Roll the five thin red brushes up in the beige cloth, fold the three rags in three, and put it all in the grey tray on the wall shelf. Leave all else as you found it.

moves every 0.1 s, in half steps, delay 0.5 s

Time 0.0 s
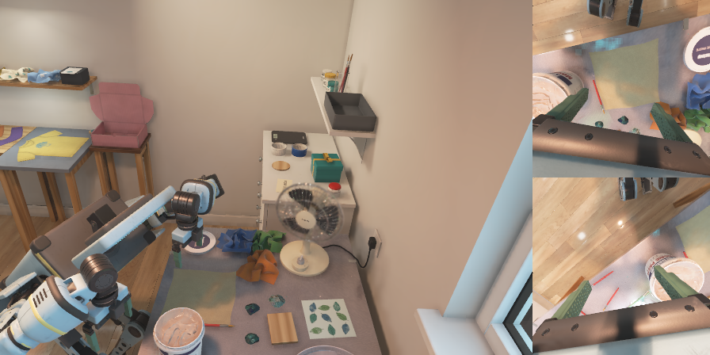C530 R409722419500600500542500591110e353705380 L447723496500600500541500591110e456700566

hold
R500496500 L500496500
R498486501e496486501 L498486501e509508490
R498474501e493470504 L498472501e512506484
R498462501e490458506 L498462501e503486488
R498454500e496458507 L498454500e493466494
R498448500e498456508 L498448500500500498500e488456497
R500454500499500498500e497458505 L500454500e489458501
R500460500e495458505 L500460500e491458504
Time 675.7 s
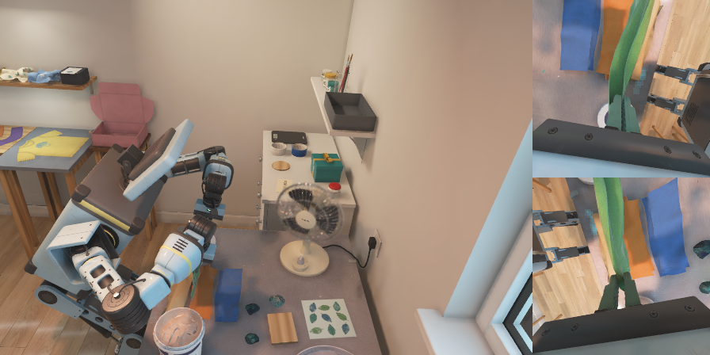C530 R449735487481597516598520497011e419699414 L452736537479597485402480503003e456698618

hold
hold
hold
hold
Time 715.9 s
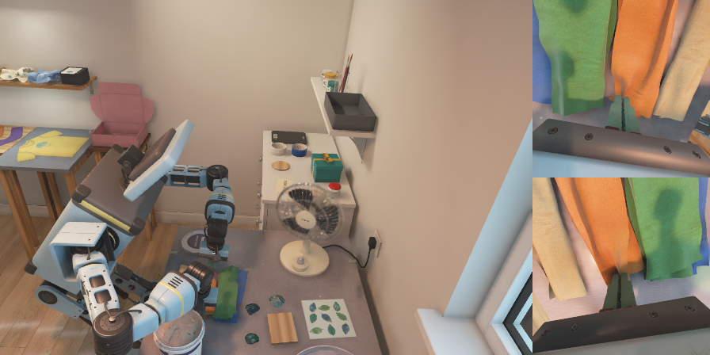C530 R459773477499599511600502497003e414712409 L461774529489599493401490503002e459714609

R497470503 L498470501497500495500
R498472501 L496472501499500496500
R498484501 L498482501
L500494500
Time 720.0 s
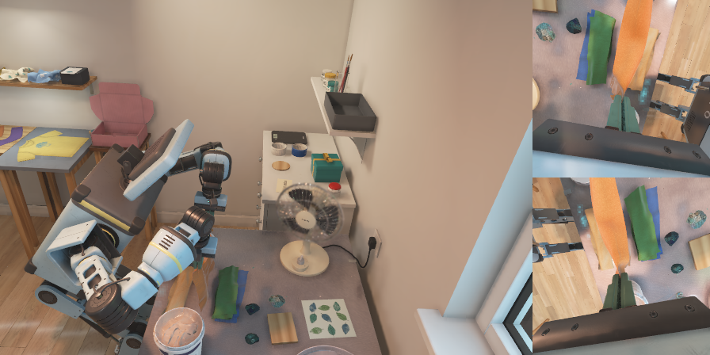C530 R457718478494598517600507496003e415692413 L459719530492598483400493504002e454687612

hold
hold
hold
hold
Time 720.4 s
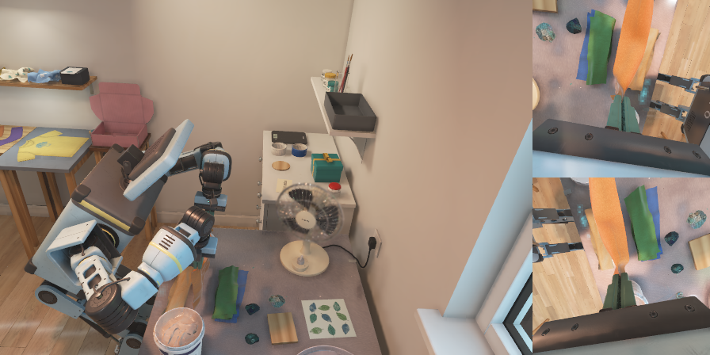C530 R457718478494598517600507496003e415692413 L459719530492598483400493504002e454687612

hold
hold
hold
hold
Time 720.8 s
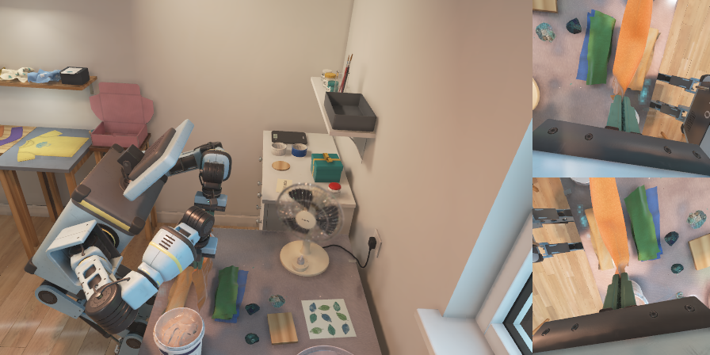C530 R457718478494598517600507496003e415692413 L459719530492598483400493504002e454687612

hold
hold
hold
hold
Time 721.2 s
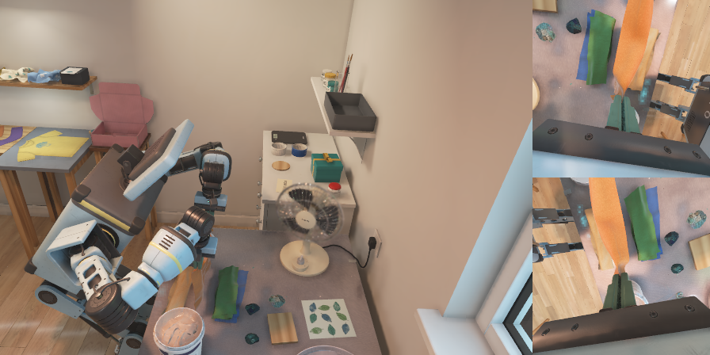C530 R457718478494598517600507496003e415692413 L459719530492598483400493504002e454687612

hold
hold
hold
hold
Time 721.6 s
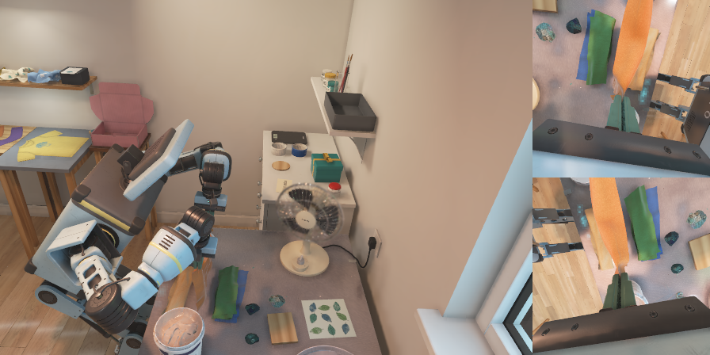C530 R457718478494598517600507496003e415692413 L459719530492598483400493504002e454687612

hold
hold
hold
hold
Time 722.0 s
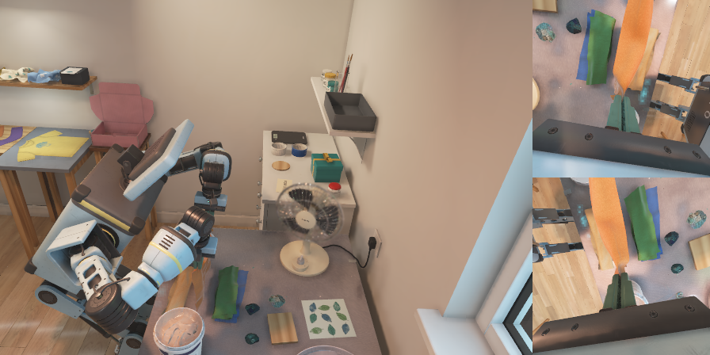C530 R457718478494598517600507496003e415692413 L459719530492598483400493504002e454687612

hold
hold
hold
hold
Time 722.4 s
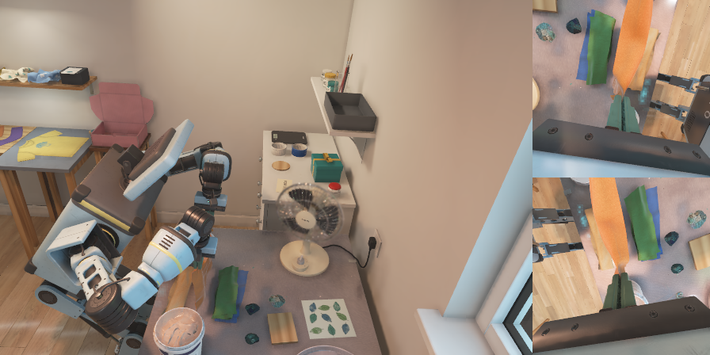C530 R457718478494598517600507496003e415692413 L459719530492598483400493504002e454687612

hold
R500498533 L503498532
R502498566 L503498565
R502498583 L504498583
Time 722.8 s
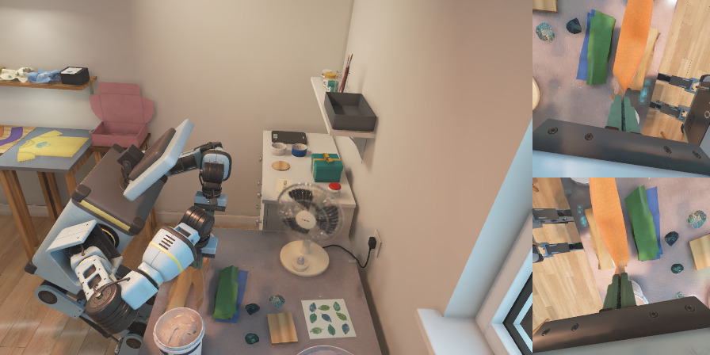C530 R457718478494598517600507496003e415692413 L459719530492598483400493504002e454687612

R503498581e541476543 L505498581
R503500579502500500500e540474547 L505498580
R505500581 L507500582
R508500584 L508500584e476508572
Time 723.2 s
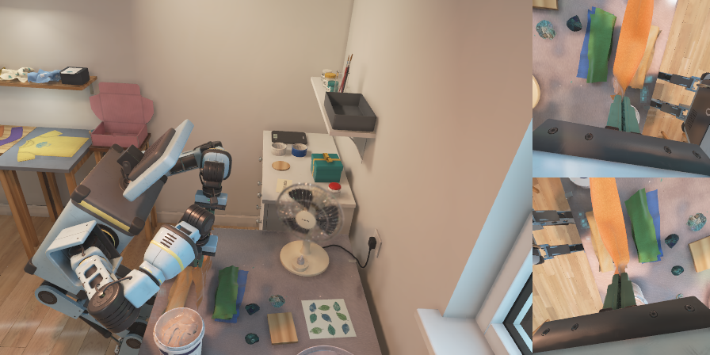C530 R457718485494598517600507496003e420691416 L459719536493598483400493503002e454688618

R508500584 L508502584e472508571
R508500584 L508500584
R508502582 L507500582
R509504579 L509502579
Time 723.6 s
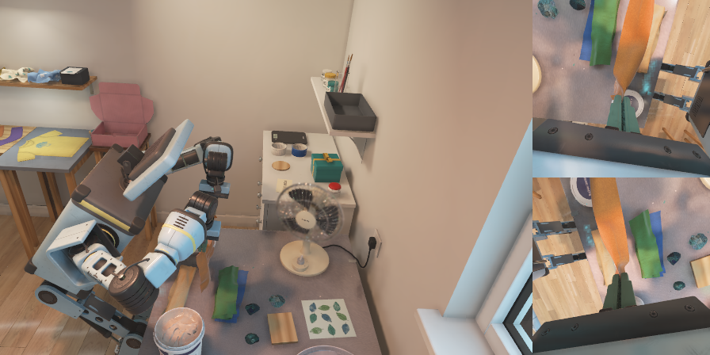C530 R458717502493598517600507496003e429686427 L460718554493598483400493504002e451690634

R510502575e526488560 L510504575
R513504565e520486554 L513504565
R515506555 L515504555500500500500
R517506547 L519506548
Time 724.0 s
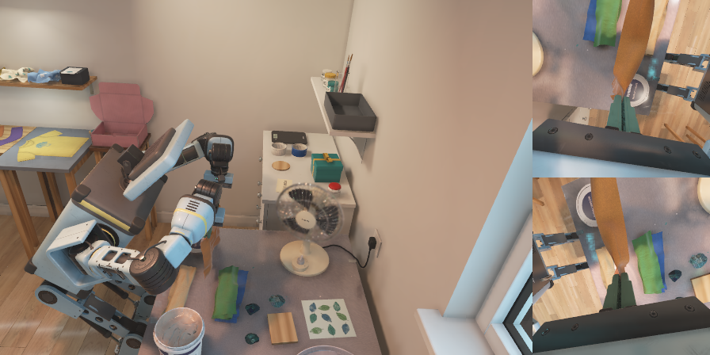C530 R459718521493598517600508496003e438683441 L462718572493598483400493503002e444693649

R518508544 L520508544
R520508542 L520508542
R519508540 L519508540
R510504525 L512506526
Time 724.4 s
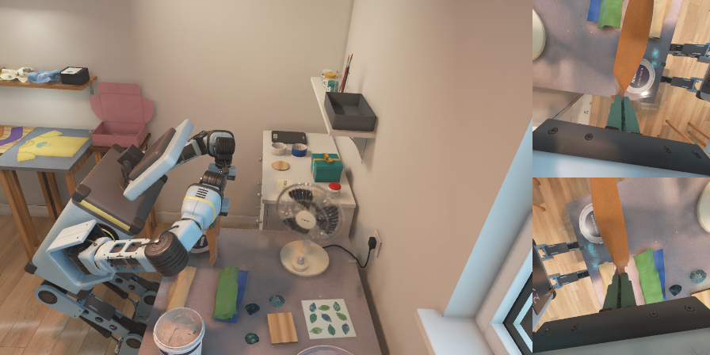C530 R462718535493598517600508496003e443681453 L465719586492598483400493504002e438696658

hold
R500500498500500498500
hold
hold
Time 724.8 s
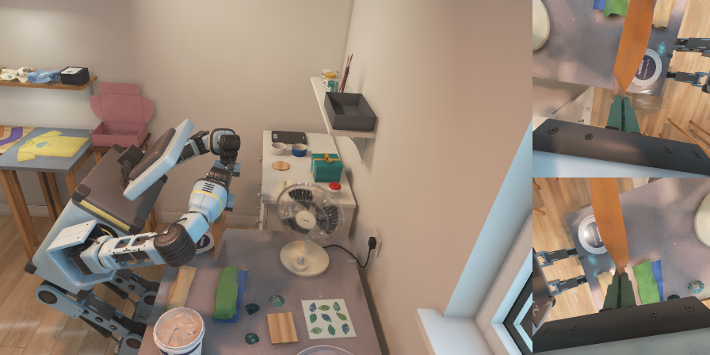C530 R466720544493598517600508496003e446681463 L469721595492598483400493504002e435699663

hold
hold
hold
hold
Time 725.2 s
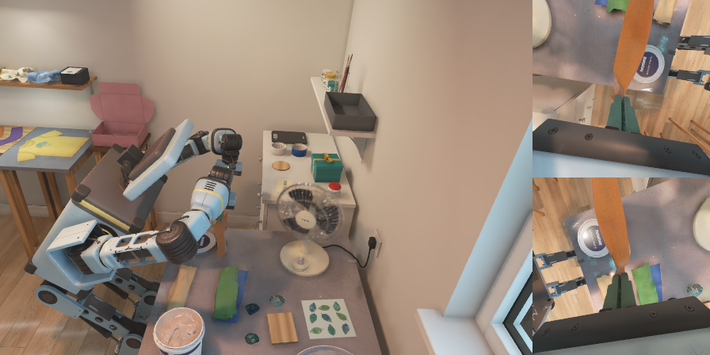C530 R467720545494598517600507497003e446681464 L469721596492598483400493503002e435699663

hold
hold
hold
hold
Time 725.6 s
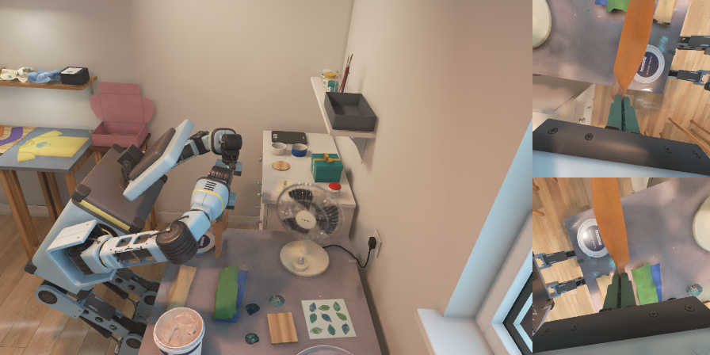C530 R467720545494598517600507497003e446681464 L469721596492598483400493503002e435699663

hold
R469500501501500513500 L468500503501500513500e490490508
R437502503500500525500 L437502503501500523500e483480512
R423504504501500529500 L425502502502500527500e482486514
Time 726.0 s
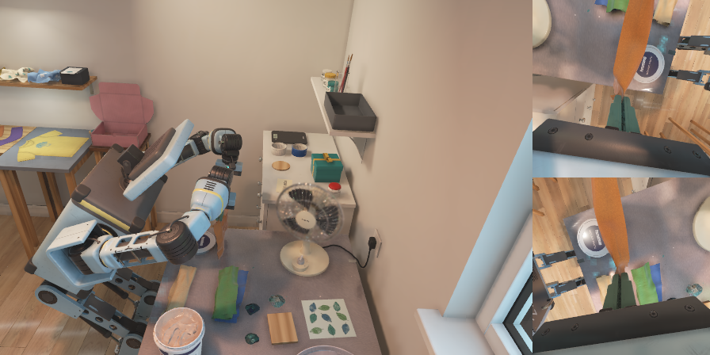C530 R467720545494598517600507497003e446681464 L469721596492598483400493503002e435699663

R435506505502500525500 L435506503500500525500
R492526500500500510500 L491526502500500510500
R550544498500500492500 L550544498499500494500
R575562496499500479500 L575560496500500482500
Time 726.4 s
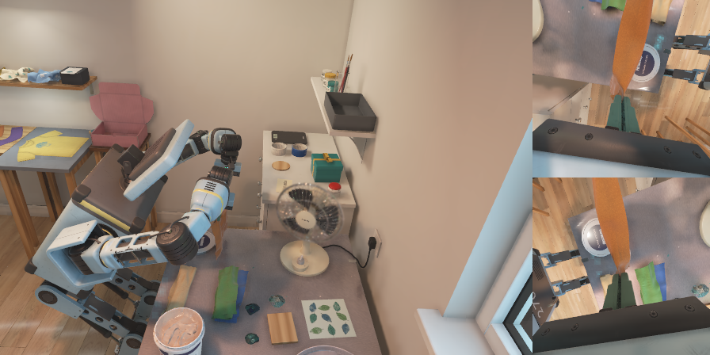C530 R460721545485597518599515496003e446682463 L463722597485597483401485503002e433697665

R573566495498500473500 L573566495498500473500
R563564497499498471500e503512497 L565566497497500468500
R558560500499498471500 L560562500499500471500e496522507
R556558497500500475500 L558558500500500475500e499520504
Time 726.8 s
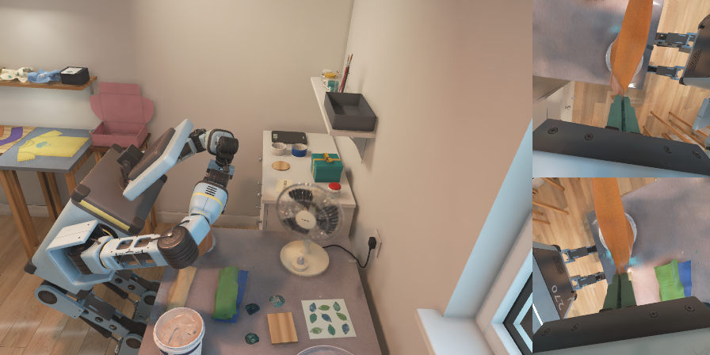C530 R457726546479596518597522496003e448686463 L460727597477596483403477503002e432699666

R556558497499500479500 L558556498499500477500e501530502
R558556498499500479500 L559556496499500479500
R558554498501500480500 L559556496498500481500
R557554495500500484500 L558554498500500484500
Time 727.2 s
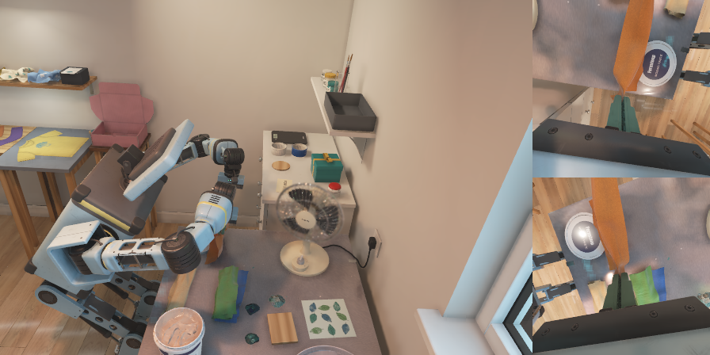C530 R472739545498599517600503497003e449690462 L474741596496598483400496503002e433705666

R552548496500500490500 L552548498499500487500
R533530500499500494500 L531530499
R512510501 L510510500
hold
